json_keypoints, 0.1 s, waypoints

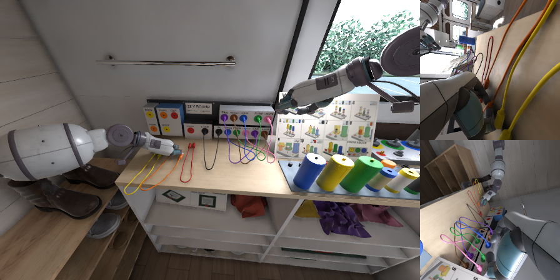R 707 -280 253, 64 -6 -77, 9 100 -1, 14, tips 24 34 133, 26 82 136, 9 54 93. L 804 185 7, 71 -15 -69, 21 98 0, 1, tips 24 -43 132, 27 -73 134, 9 -56 79. Base. Head 0 35. Camera 263 0 453, 81 0 -58, 0 -100 0
{"right": {"points": [630.9, -272.1, 345.1, 705.8, -296.4, 253.0, 708.7, -262.9, 252.7], "thumb": [24.2, 33.9, 132.7], "index": [25.6, 82.1, 135.6], "middle": [8.9, 53.8, 92.7]}, "left": {"points": [718.3, 203.2, 88.9, 805.9, 195.3, 6.7, 801.5, 174.6, 6.7], "thumb": [23.8, -42.5, 132.3], "index": [27.1, -72.5, 133.9], "middle": [8.7, -55.7, 79.4]}, "base": [0.0, 0.0, 0.000], "head": [-0.002, 0.619]}

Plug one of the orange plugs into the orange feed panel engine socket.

{"right": {"points": [631.9, -271.4, 344.6, 706.7, -296.1, 252.5, 709.6, -261.6, 252.1], "thumb": [24.3, 33.4, 133.4], "index": [25.6, 82.1, 135.5], "middle": [8.9, 53.8, 92.8]}, "left": {"points": [717.6, 207.2, 129.3, 804.8, 199.3, 46.8, 800.7, 179.7, 46.7], "thumb": [25.7, -55.0, 127.5], "index": [29.5, -61.3, 129.2], "middle": [8.6, -56.2, 78.2]}, "base": [0.1, -0.1, -0.001], "head": [0.005, 0.623]}
